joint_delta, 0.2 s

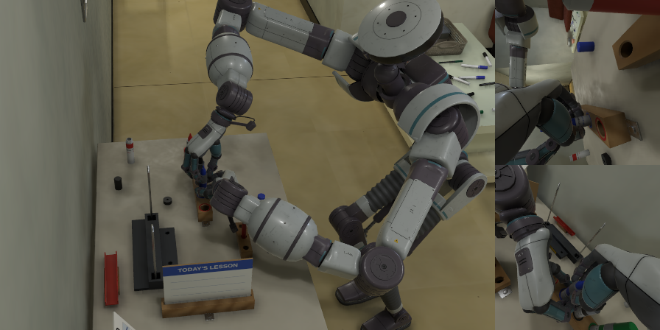R joints 145 41 -107 116 -115 67 -104, 743 -58 121, -1 1 -100, 99 12 0, 17, tips 22 39 153, 34 77 154, 9 76 154. L joints 93 35 -54 97 116 -66 -126, 743 -52 72, 43 -74 -52, 87 50 0, 17, tips 21 -39 153, 33 -76 154, 9 -75 155. Torso joints 289. Base. Camera 1307 1384 1384, -35 -70 -62, -91 41 4

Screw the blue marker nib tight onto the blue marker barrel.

R510437494486504658744485t501513496i499494498m500493497 L501500501500500500501486t503485496i498510497m500505498 T499 B500500500
